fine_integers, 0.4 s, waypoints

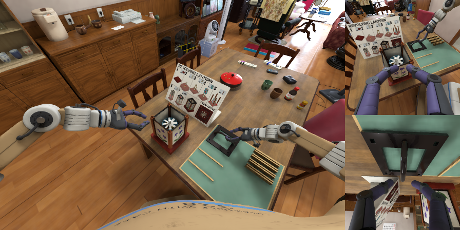R 438 -415 811, 51 40 -77, -62 79 0, 40, tips 0 -28 146, 0 28 146. L 443 50 1053, 28 -77 -56, -94 -34 0, 16, tips 0 17 146, 0 -16 147. Base. Head -9 51. Camera 90 -13 1505, 62 -10 -78, -16 -99 0
43812,-41541,81096,-8020,23308,2945,3957,0,-2818,14581,0,2799,14618,44274,5029,105321,19569,-13684,10338,1601,0,1660,14616,0,-1601,14660,0,0,0,-1575,8909

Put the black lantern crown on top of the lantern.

44639,-40807,79028,-8015,23310,2950,2616,0,-2095,14578,0,2111,14615,44294,5029,105306,19563,-13676,10341,1634,0,1740,14533,0,-1594,14664,0,1,-1,-1588,8918
